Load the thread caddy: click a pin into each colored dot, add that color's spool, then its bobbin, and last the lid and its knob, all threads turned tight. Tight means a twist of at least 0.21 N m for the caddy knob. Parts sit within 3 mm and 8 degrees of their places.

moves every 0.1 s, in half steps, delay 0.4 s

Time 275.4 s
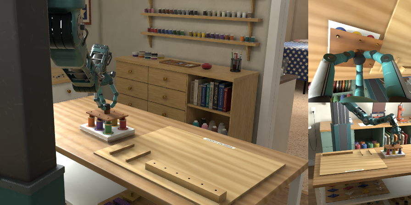C516 R449609619520597489528484405028t500477652i518510651m481511651e441562544

R499502498500414500500t500499500
R501502497500432500500
R501500497498452501500t500501500
R501500497498460501500i498499499
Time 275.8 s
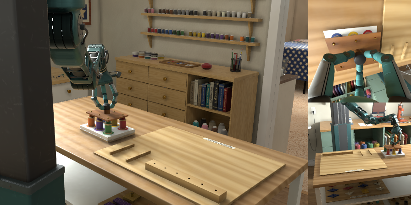C516 R449609619522597493539484409032t500475652i520512652m479512652e441563544

R502500499499460503500
R500502500499460503500i498499499m502499499
R501500497500446500500
R502500495499416498500i498499499m502499499
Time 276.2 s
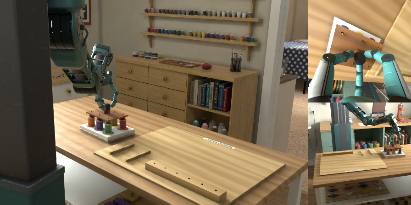C516 R449609619523597500566484427031t500476652i520512652m479512652e443564542

R503500497500394500500
R502500499498386501500
R504500498498390501500
R504500498500402500500
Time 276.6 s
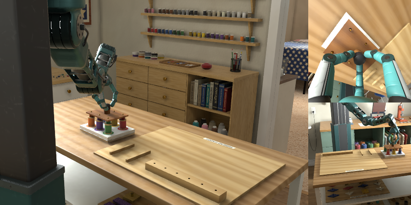C516 R449609619521597509591484462030t500476652i519511651m480512651e446563543

R502500499500414500500i500500501m499500501
R502500499498446501500t500505499i496498499m504498499
R499500498498484501500t500508497i492495497m508495497
R500500500500532500500t500505498i494497497m505497498
